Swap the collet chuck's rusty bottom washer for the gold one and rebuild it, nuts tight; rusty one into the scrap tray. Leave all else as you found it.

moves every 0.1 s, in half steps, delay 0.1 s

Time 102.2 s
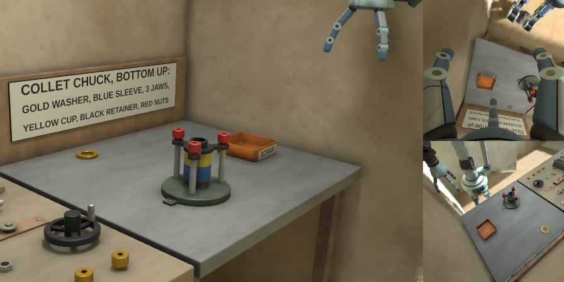C516 R591531553501600500425500434142t500418647i571541647m429541647e611467468

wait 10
B504500503
B516501511
B531502521
B545503529
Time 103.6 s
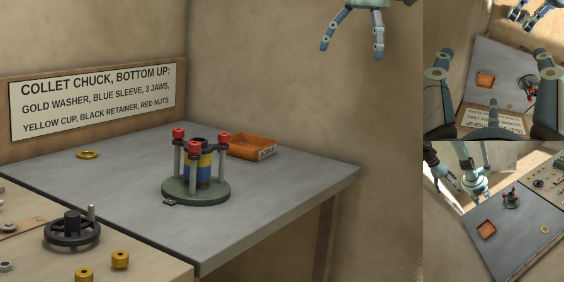C516 R587531554500600501427500432142t500418647i571541647m429541647e609467470

B554504535
B557505538
B555505537
B549504533
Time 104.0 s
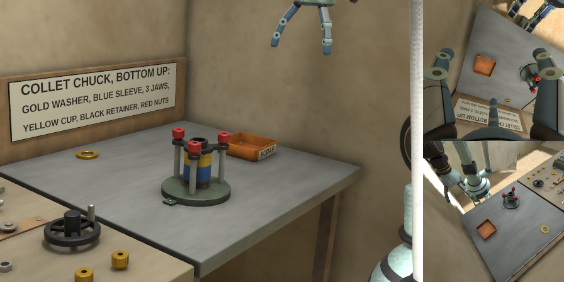C516 R555531569501600500435500424142t500418647i571541647m429541647e587467488

B539503526
B526502517
B510501507
hold
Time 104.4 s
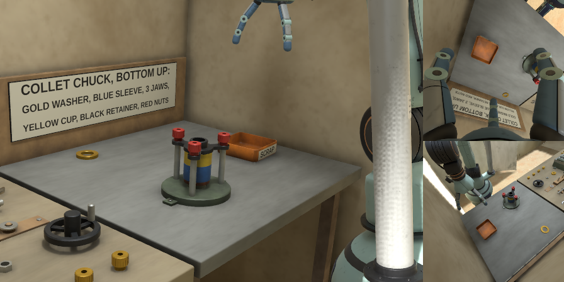C516 R539532574501600500440501420142t500418647i571541647m429541647e577467494

hold
hold
hold
hold
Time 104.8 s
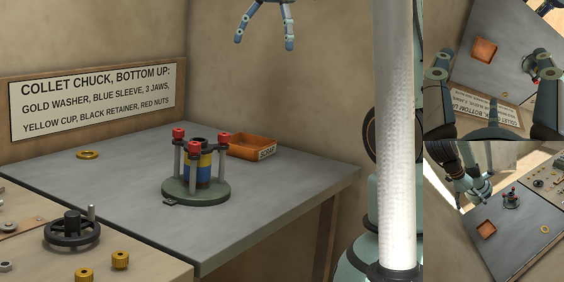C516 R541531573501600500440500420142t500418647i571541647m429541647e577467494

hold
R487504486500512500500t500505500i495497500m505497500
R474510475500528500500t500512500i490494500m510494500
R468512466500548500500i490494500m510494500
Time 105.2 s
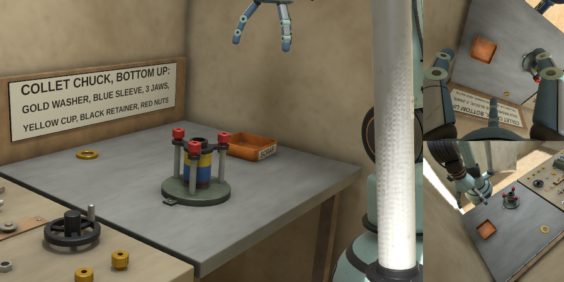C516 R538532570501600500432501427136t500423647i566538647m434538647e577466493

R466512464500566500500t500510499i491495499m509495499
R465514463500576500500t500506500i491495500m509495500
R463514465499580502500t500505500i490495500m510495500
R465514463499584502500t500505500i490494500m510494500
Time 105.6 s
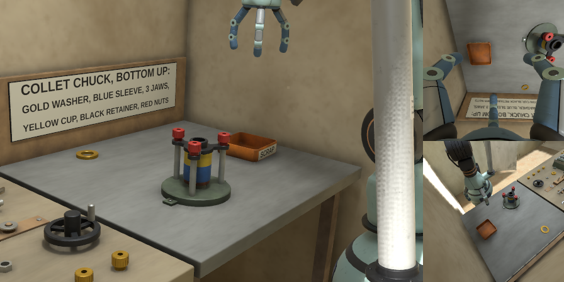C516 R531535563501600501406501465114t500434647i556532647m444532647e578466491

R465512463500584500500t500507500i490494500m510494500
R465512463500584500500t500508500i490494500m510494500
R465514463499582502500t500508500i490494500m510494500
R465514463499582502500t500508500i490494500m510494500
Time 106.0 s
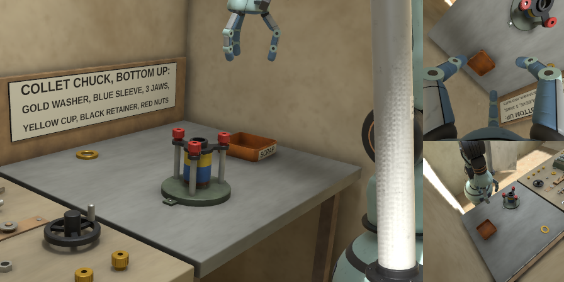C516 R522538554501600501406501534087t500443647i542524647m458524647e579466489

R465512463499584502500t500508500i490494500m510494500
R465512463499584502500t500509500i489494500m511494500
R466514464500582500500t500510500i489494500m511494500
R465514466500582500500t500512500i489494500m511494500
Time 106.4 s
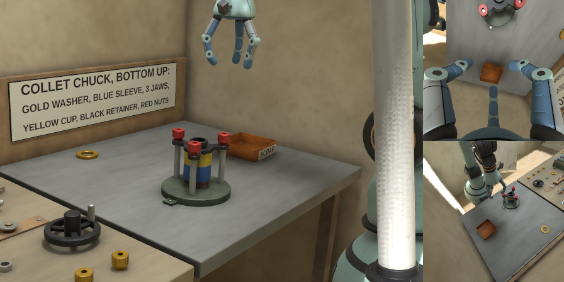C516 R515541547500600500438500579066t500452647i532518647m468518647e579466489

R463512465499584502500t500512500i495497500m505497500
R465512463499582502500t500512500i496497500m504497500
R466514464499582502500t500512500
R465514463499582502500t500509497i486492495m514492495
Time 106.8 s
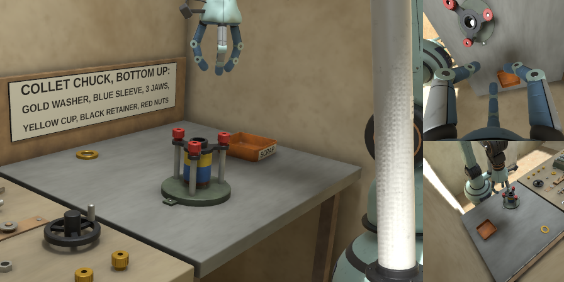C516 R507544539500600500496500600044t500467647i524514647m476514647e577466490

R465514463500584500500t500504500i499500500m501500500
R465514463500584500500t500510497i488493495m512493495
R466514464499584502500t500500501i506503502m494503502
R467518467499584502500t500499501
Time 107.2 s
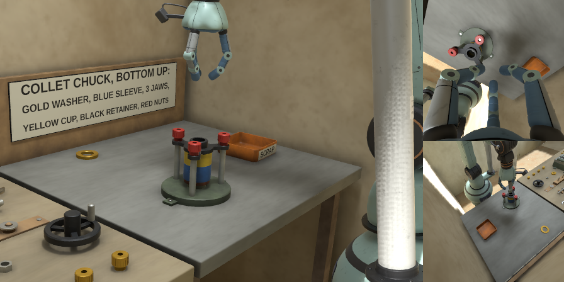C516 R500547531500600501556499583025t500477645i516509644m484509644e575467491

R468524468500582500500
R470532469500584500500
R475538473499582502500i501501500m499501500
R482544480499578502500
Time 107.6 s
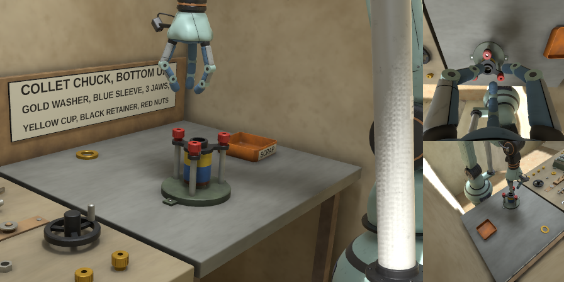C516 R493553525500600501594499535037t500473647i523513647m477513647e571468492

R487548486500570500500
R491548492500550500500
R495544494499530502500
R498526499499514502500
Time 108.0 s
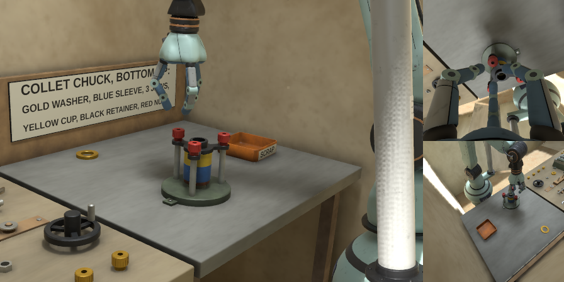C516 R490563522500600500600500491037t500473647i523513646m477513646e567469493

R500508500500504500500
hold
hold
hold
R499516504
